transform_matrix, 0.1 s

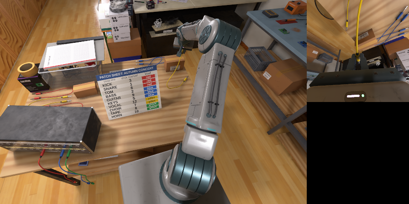R 747 -297 1011, 43 -27 -86, 54 84 0, 13. Base. Head -17 54. Camera -6 129 1610, 56 -17 -81, -29 -96 0
matrix: -0.724 0.539 0.431 0.747 0.464 0.843 -0.273 -0.297 -0.511 0.003 -0.860 1.011; gripper: 0.013
base: 0.000 0.000 0.000
head: -0.293 0.943

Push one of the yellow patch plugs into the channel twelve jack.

matrix: -0.728 0.530 0.435 0.750 0.457 0.848 -0.269 -0.301 -0.511 0.003 -0.860 1.044; gripper: 0.000
